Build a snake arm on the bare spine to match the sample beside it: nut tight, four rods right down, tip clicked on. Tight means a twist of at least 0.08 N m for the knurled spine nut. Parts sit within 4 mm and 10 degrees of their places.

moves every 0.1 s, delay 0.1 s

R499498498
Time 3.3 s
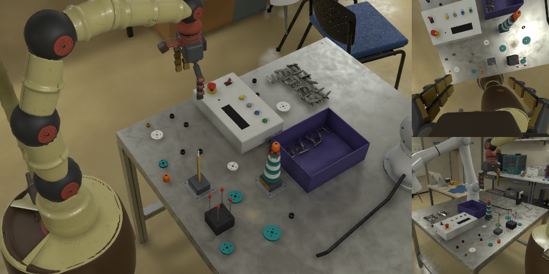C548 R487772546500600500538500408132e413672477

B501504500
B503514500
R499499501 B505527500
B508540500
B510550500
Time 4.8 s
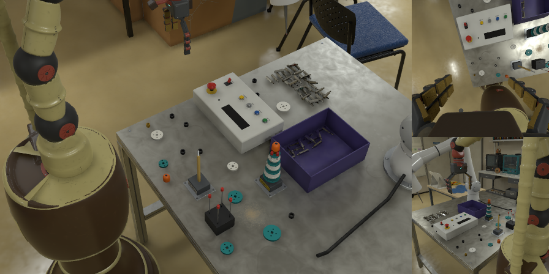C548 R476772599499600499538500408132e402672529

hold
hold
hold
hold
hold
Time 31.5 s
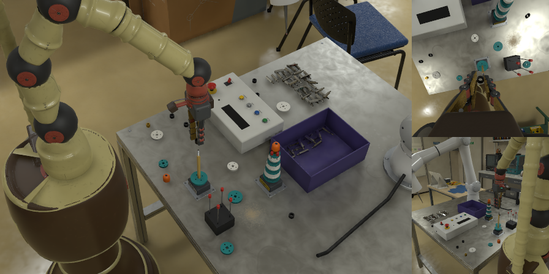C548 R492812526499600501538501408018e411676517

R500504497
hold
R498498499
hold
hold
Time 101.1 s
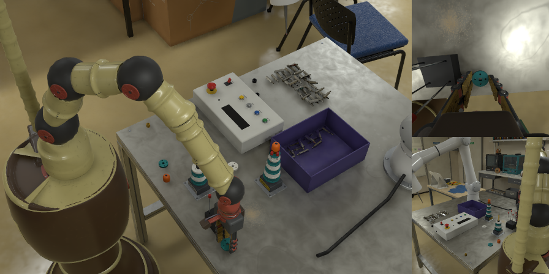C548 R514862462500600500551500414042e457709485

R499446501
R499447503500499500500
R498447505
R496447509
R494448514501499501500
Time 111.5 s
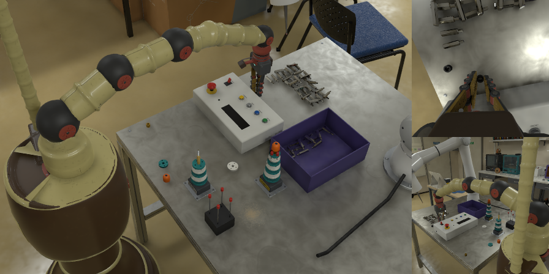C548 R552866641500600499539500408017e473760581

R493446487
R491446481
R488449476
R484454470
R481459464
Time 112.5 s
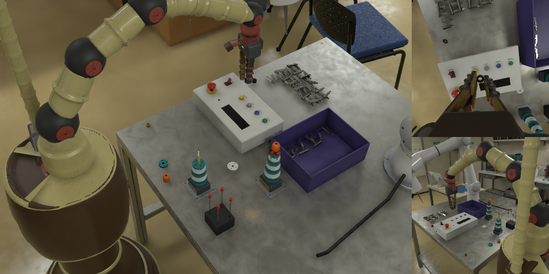C548 R536823610500600500539500408017e456709560

R475487449
R474491449
R474493448
R474495448
R475496448
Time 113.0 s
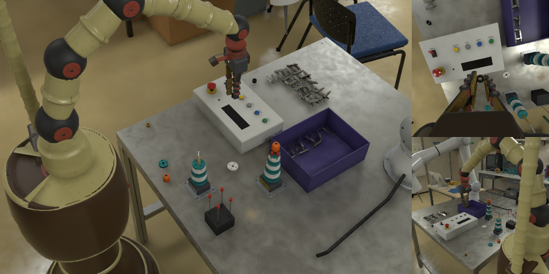C548 R522818584500600500539500408017e443693544

R474496448
R474496448
R474496448
R474496448
R475496449
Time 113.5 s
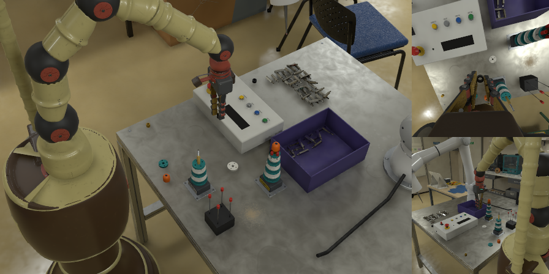C548 R509817557500600500539500408017e430684530

R474496448
R474496448
R475496449
R478497455
R482497464
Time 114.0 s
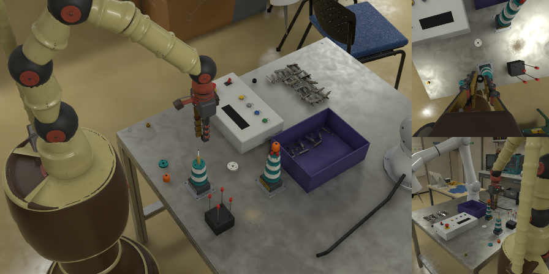C548 R495815531500600501539501408017e416678519

R489498479
hold
hold
R500499500500500500500
hold
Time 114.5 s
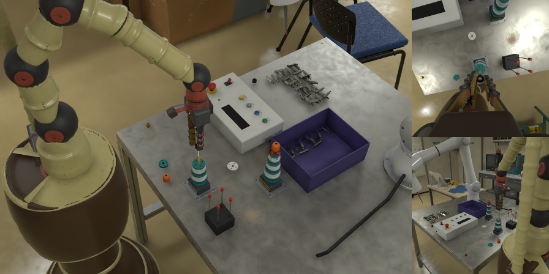C548 R492815524499600500539500408017e412677517

hold
R499502499
R500506499
R500509500
R499510500
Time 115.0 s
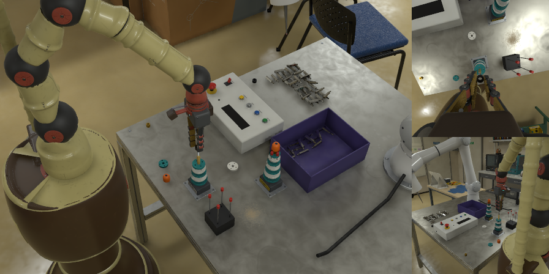C548 R492817524500600500538500408017e413678517

R498513499
R499517499
R499520499
R500523500
R499523500
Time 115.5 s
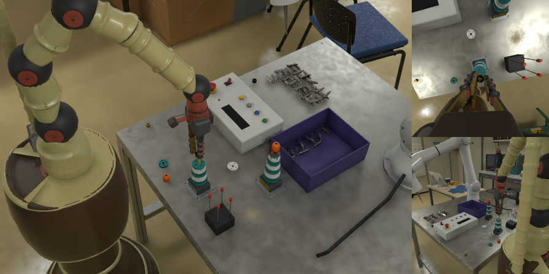C548 R492826524499600500538500408018e419680517

R499524498500500500513
R499517498
R499509498
hold
hold
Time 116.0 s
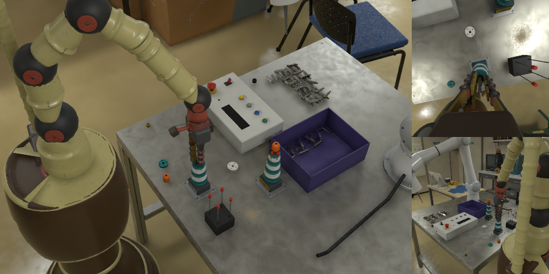C548 R492835524499600500538501408017e426684518

R499499498
hold
R499499499
hold
hold
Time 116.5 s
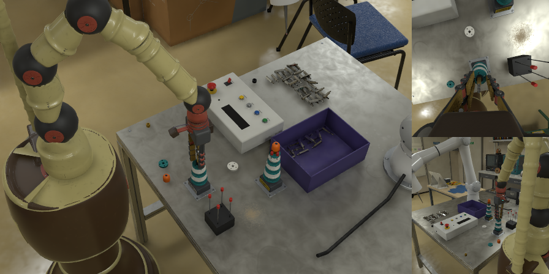C548 R492835523499600500538501408031e426684518

hold
hold
hold
R499498500
R499498501
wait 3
R500486500500496500500
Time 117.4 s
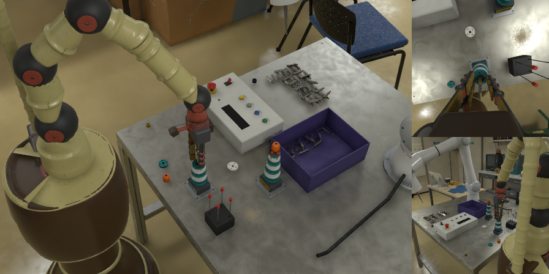C548 R492835524499600500538500408031e426684518

R503475502500492500525
R510478508500488499500
R518494514500484500500
R526514519500483501500
R530528522500483500500
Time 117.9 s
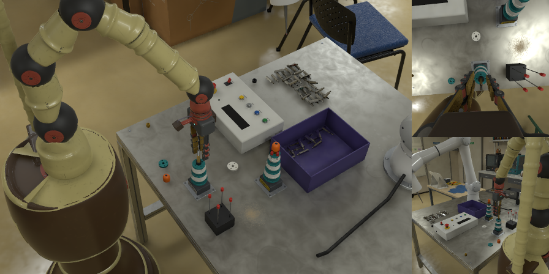C548 R496828527500600500554500416032e425683519

R530535522500484500500
R529535522501485499500
R528536522501486499500
R528536522501485499500
R527538520501485498500
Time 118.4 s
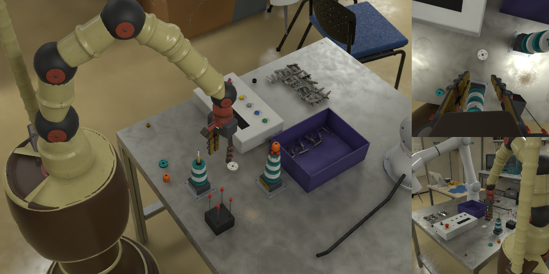C548 R512847539498600500576501435056e447696526

R524538517501486498500
R514533510500491499500
R505525504500496499500
R500513500501498498500
R498503499
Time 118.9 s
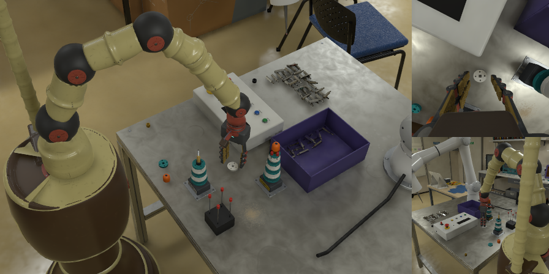C548 R522866546498600499587501451056e462711532

hold
hold
R499503500
R499506500500500500479
R498507499
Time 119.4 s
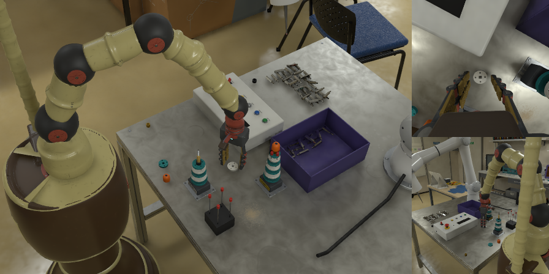C548 R522867546500600500588500452056e462712532

R499505499
hold
hold
hold
hold
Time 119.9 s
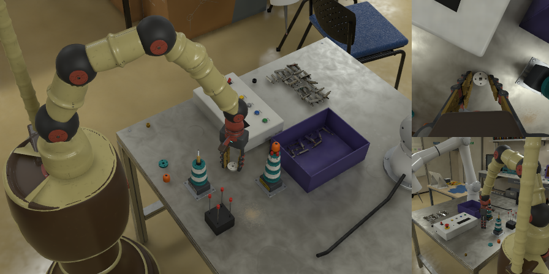C548 R522870546500600500588500452039e463714532

hold
R500499500500500500495
hold
hold
hold
R498482499
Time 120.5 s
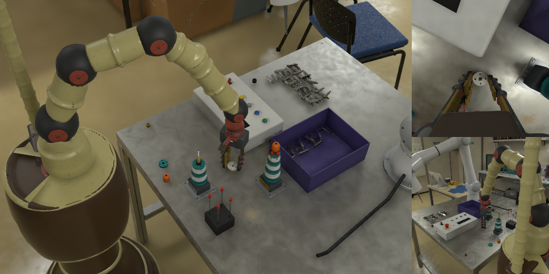C548 R522870546500600500588500452038e463714532

R497465498500501500500
R493450495500503500500
R487447491500505501500
R483445488500508500500
R480447485500510501500
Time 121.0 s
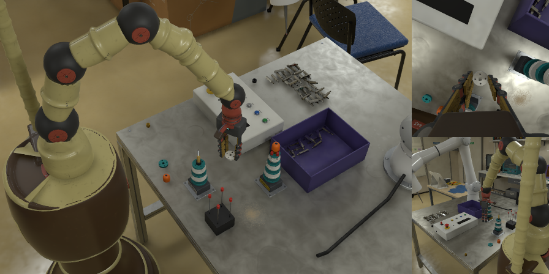C548 R518849544500600500585500447038e453702529

R476450481499511501500
R473453479499512501500
R470454478500514501500
R469455477500515501500
R468457476500515502500
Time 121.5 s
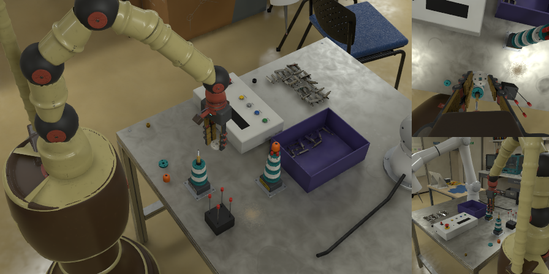C548 R505824534501600501571500429038e430685522

R468462476500514502500
R473482480499512501500
R480503485499509501500
R489510492499505501500
R497504497500502501500
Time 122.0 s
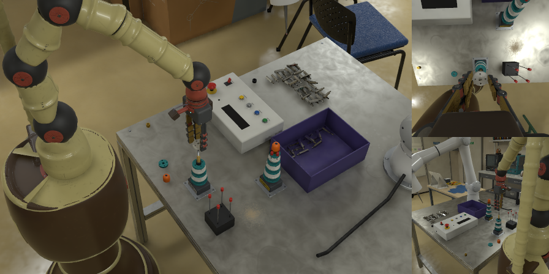C548 R492815524500600500555500416038e412677517

hold
hold
hold
hold
R499502499
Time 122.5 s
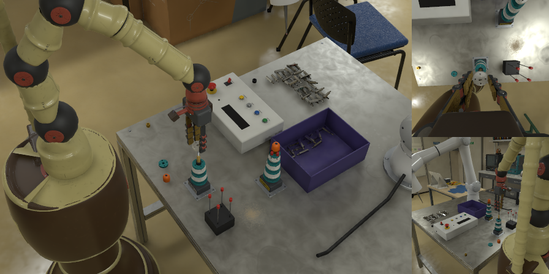C548 R491815524500600500554500416038e412678517

R499506498
R499508498
R499508499
R499510500
R499513500
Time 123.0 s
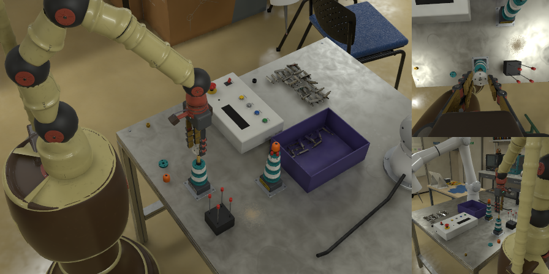C548 R491819524499600500554501416038e414678517

R499515499
R499517499
R499519499
R499520500500500500514
R498516499
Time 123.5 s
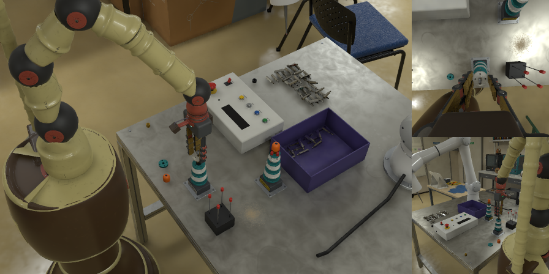C548 R491829524499600500554501416038e420681517

R499510499
R498503499500500499500
hold
R499498500
hold
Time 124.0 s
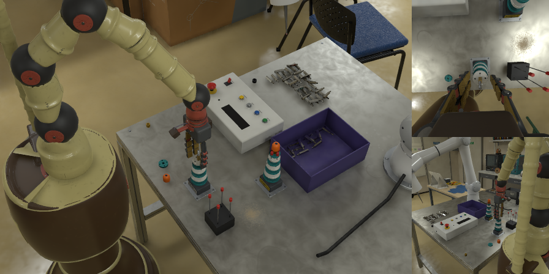C548 R491833524500600500554500416053e424683518

hold
hold
hold
R499483499
R499466500
R501452504
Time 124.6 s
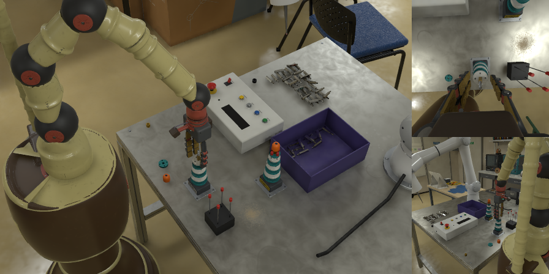C548 R491831524499600500554500416053e422683517

R503450511500500500483
R510459525500499500500
R516475538501499500500
R519494547501499500500
R521506550501499499500
